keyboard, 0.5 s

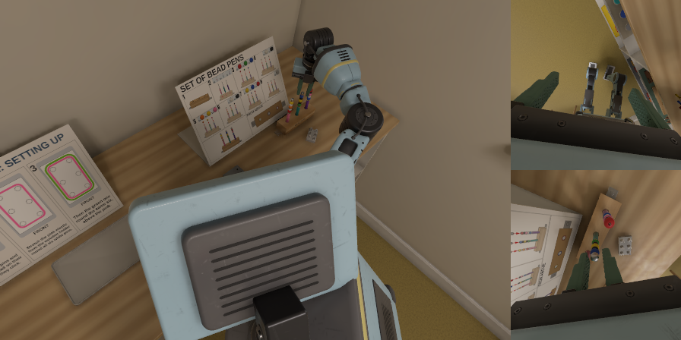R 239 801 871, -1 100 0, 98 1 -18, 21. L -126 697 -63, 0 100 0, 5 0 100, 110. Base. Camera 1741, 7 83 55, 100 -8 0

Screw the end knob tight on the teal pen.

R> q2 x10
